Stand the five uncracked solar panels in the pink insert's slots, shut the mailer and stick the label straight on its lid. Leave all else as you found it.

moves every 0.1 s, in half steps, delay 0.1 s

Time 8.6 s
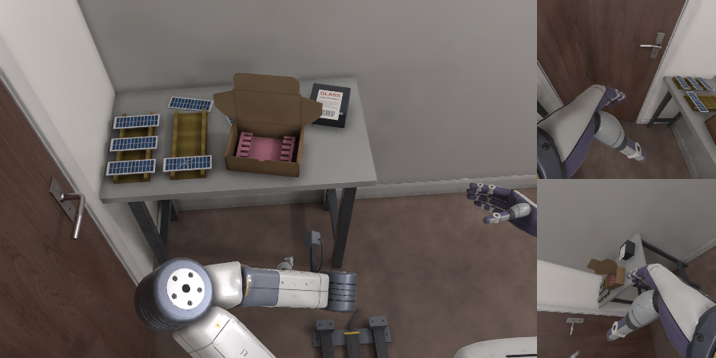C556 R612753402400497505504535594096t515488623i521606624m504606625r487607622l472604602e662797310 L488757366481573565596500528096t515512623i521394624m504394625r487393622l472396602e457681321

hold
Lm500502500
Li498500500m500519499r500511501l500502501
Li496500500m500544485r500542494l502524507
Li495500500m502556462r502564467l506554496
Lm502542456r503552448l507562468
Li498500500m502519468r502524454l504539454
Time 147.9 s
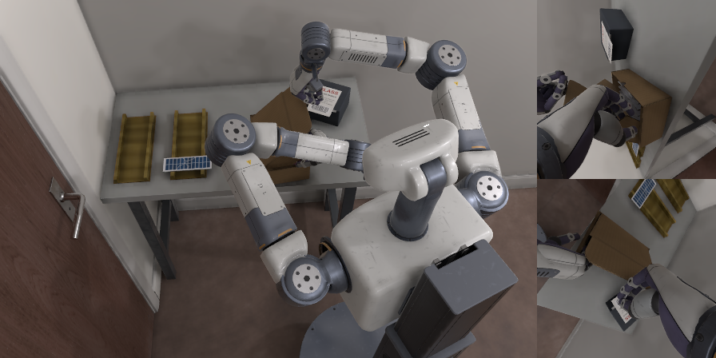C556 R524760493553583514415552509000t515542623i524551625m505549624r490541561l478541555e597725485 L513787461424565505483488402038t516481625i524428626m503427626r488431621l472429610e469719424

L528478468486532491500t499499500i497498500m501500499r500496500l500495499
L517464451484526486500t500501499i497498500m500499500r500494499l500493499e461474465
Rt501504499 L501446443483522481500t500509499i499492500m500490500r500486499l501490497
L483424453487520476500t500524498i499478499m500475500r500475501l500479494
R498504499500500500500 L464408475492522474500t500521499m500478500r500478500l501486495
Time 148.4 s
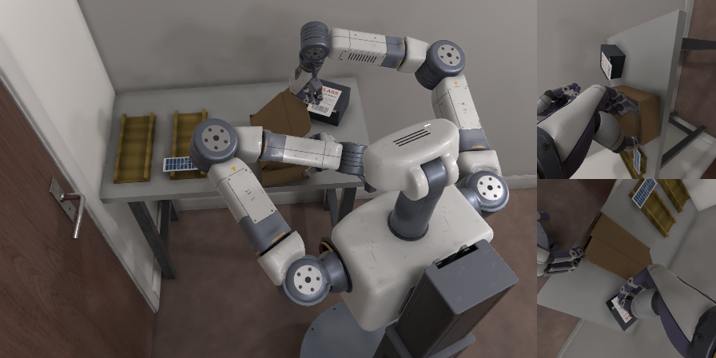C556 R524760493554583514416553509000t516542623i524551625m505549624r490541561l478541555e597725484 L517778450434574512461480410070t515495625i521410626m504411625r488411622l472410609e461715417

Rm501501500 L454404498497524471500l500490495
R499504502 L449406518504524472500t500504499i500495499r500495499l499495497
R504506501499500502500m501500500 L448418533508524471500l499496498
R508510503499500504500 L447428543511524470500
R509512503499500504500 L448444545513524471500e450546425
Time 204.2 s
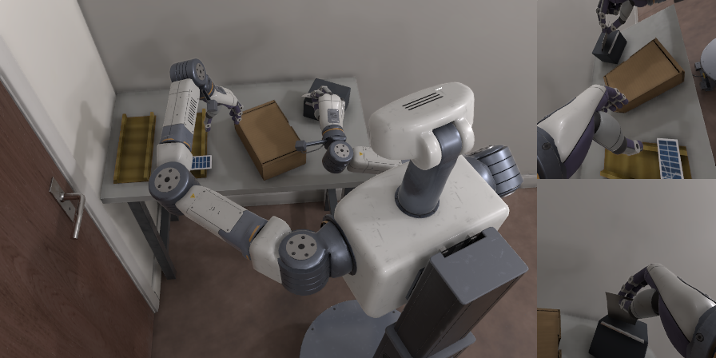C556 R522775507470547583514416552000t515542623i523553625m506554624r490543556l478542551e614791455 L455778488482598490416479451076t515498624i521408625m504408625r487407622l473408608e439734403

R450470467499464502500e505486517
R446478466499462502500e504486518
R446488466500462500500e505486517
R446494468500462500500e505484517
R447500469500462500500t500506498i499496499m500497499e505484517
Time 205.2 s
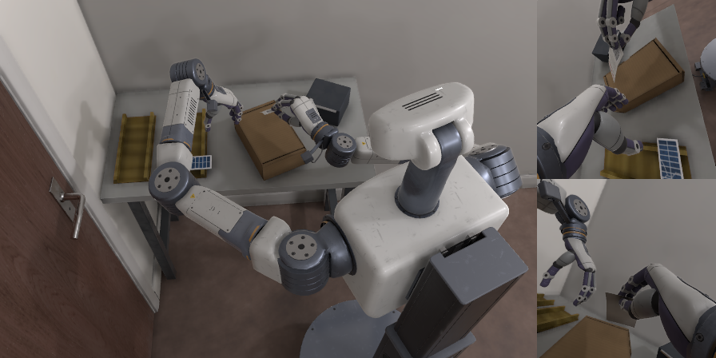C556 R495770491428547551482416551000t515542623i523553625m506554625r490543556l478542551e615784463 L455778488482598490416479451076t515498624i521408625m504408625r487407622l473408608e439734403

R486500491500488500500t500504499i500497499m500498499
hold
hold
Rm500497499
hold
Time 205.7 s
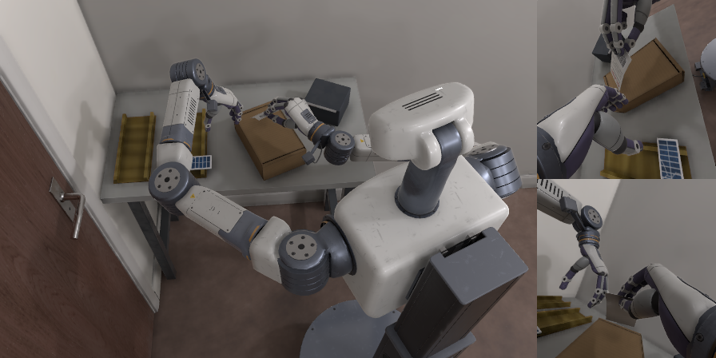C556 R491770488424547544477416549000t515541624i524553625m506554625r490543556l478542551e615783464 L455778488482598490416479451076t515498624i521408625m504408625r487407622l473408608e439734403

R499502502499502502500
R501508504494504506500
R501516504488504509500
R501522504488504509500
R501526503494504506500e499514485
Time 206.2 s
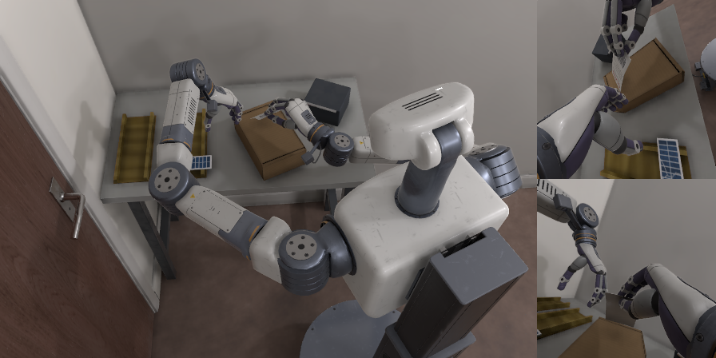C556 R491772489423546543481418554000t515541624i524553625m506554625r490543556l478542551e614786461 L455778488482598490416479451076t515498624i521408625m504408625r487407622l473408608e439734403

R503524497499500502500 L502500501
R506522489505496498500 L508500503
R507522486508494494500 L516502508
R507520486510494495500 L526502511
R507520486511492493500 L531502513
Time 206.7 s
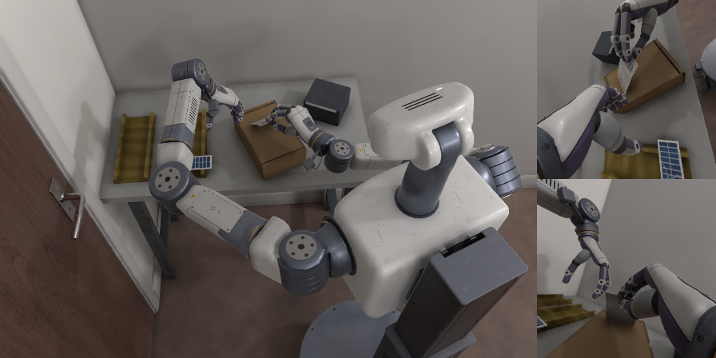C556 R492777487422546543481417553000t515541624i524553625m506554625r490543556l478542551e616788459 L457779488482598490416479451076t515498624i521408625m504408625r487407622l473408608e440734404

R507520487511492493500 L533502516
R505520487511494493500 L533502516e513496517
R505524487513496494500 L533502516e513494517
R504524489513496494500 L533500514e513496517
R503522491513496494500 L533502514e514498520
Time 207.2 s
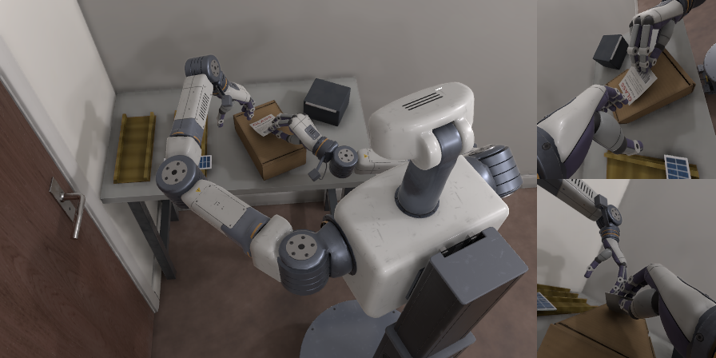C556 R494783484422545544473413542000t515541624i524553625m506554625r490543556l478542551e621788458 L466779493482598490416479451076t515498624i521408625m504408625r487407622l473408608e444734409

R503518492510496495500 L533502516
R502514494508498496500 L531502515
R503508497 L526500511
L518500509
R500500500
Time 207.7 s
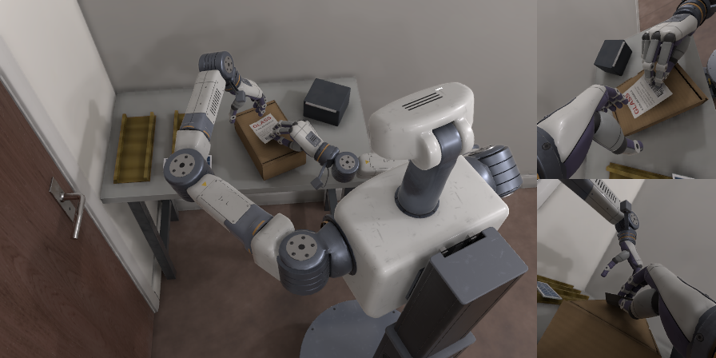C556 R494787482423545545469412535000t515541624i524553625m506554625r490543556l478542551e622789457 L474779496482598490416479451076t515498624i521408625m504408625r487407622l473408608e447734413

hold
L500500500
hold
hold
R500502500499502504500
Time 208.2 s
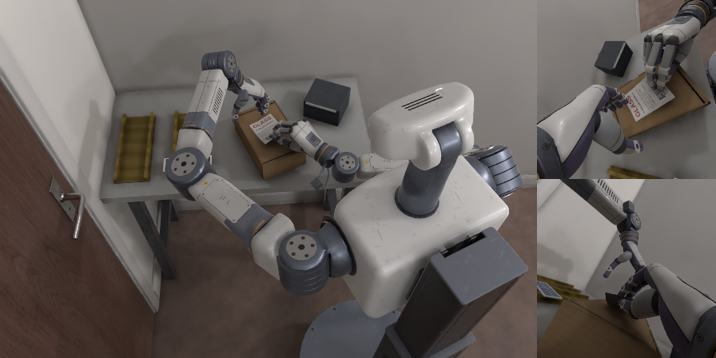C556 R494787482423545545469412535000t515541624i524553625m506554625r490543556l478542551e622788457 L474779496482598490416479451076t515498624i521408625m504408625r487407622l473408608e447734413

R500502500497506509500
R501504498494508511500
R499502497494508511500
R499502497494506511500e489510488
R500502500494506511500
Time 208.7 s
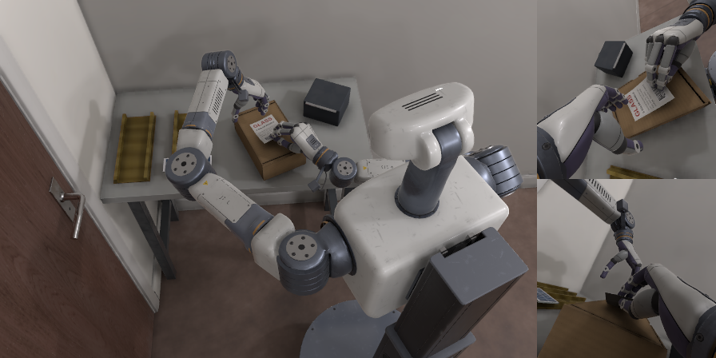C556 R494787482422540548479411540000t515541624i524553625m506554625r490543556l478542551e620792453 L474779496482598490416479451076t515498624i521408625m504408625r487407622l473408608e447734413

R500502500497504508500
R500502500499502504500
R500500500
hold
hold
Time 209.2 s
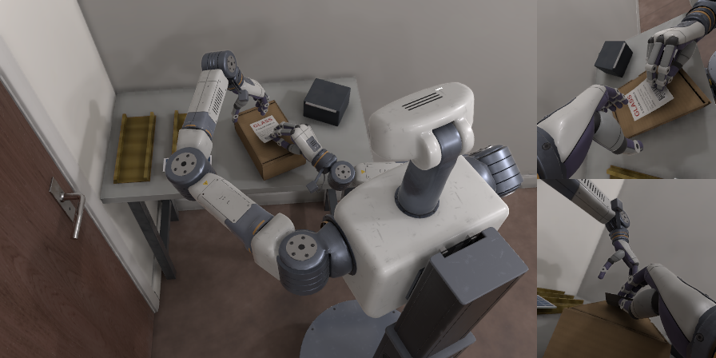C556 R494788482422538549483411542000t515541624i524553625m506554625r490543556l478542551e619793452 L474779496482598490416479451076t515498624i521408625m504408625r487407622l473408608e447734413

L501512496500502500500
L502524494
L503532492
L503532492
L505528493
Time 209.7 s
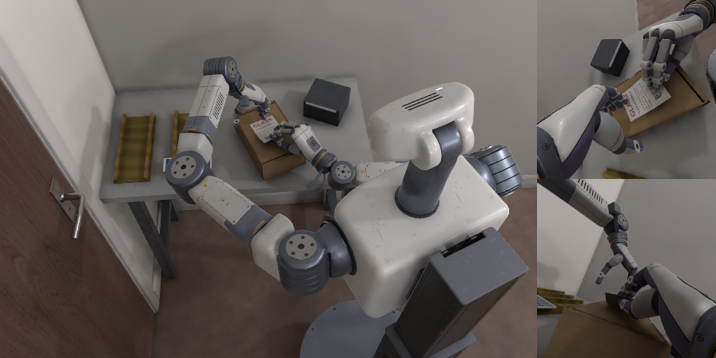C556 R494788482422538549483411542000t515541624i524553625m506554625r490543556l478542551e619793452 L475785495482598490415479451076t515498624i521408625m504408625r487407622l473408608e447737412

L504524495
L501520498
L500516500
L500514500
L501514498
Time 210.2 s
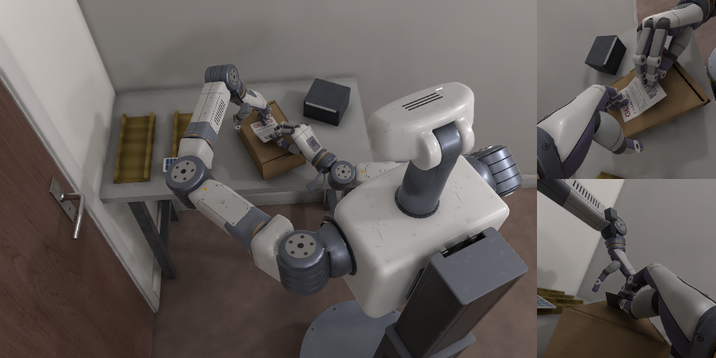C556 R494787482422538549483411542000t515541624i524553625m506553625r490543556l478542551e619793452 L475789494482598490415480451075t515498624i521409625m504408625r487407622l473408608e447739411

hold
L501512498497500501500
Li500498500
Rt501505498 Lm500498500
L498512499
